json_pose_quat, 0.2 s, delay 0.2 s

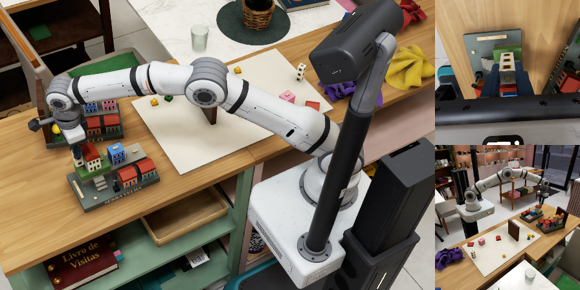R 482 575 155, 0 -1 -100, 100 1 0, 21. Base. Camera -591 812 1437, 54 -36 -76, -50 -86 5
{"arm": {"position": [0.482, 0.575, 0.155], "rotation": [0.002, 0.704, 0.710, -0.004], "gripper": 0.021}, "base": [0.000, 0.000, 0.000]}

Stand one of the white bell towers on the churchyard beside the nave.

{"arm": {"position": [0.481, 0.570, 0.139], "gripper": 0.000}}
